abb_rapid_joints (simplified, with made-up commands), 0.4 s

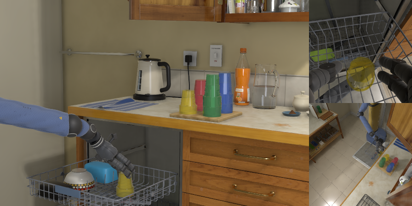R joints -19 26 12 91 -19 -29 123, 604 -603 112, 67 -11 -74, -16 -99 1, 69, tips 0 -46 176, 15 45 178, -15 45 178. Torso joints 916. Base. Camera -793 -2106 694, 72 68 -14, 69 -73 1
MoveAbsJ [-18.7,26.2,11.9,90.5,-19.3,-29.4,122.8], v10, fine, tool0;
g_MoveTo 68.7;
Set_thumb [0.0,-46.1,176.5];
Set_index [15.2,45.2,178.2];
Set_middle [-15.2,45.2,177.9];
Set_torso [915.6];
Set_base [0.0,0.0,0.0];

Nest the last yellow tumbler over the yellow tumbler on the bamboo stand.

MoveAbsJ [-17.7,25.5,10.9,87.1,-17.8,-27.2,121.0], v80, fine, tool0;
g_MoveTo 43.8;
Set_thumb [0.0,-35.2,176.1];
Set_index [15.2,34.3,178.3];
Set_middle [-15.2,34.5,178.0];
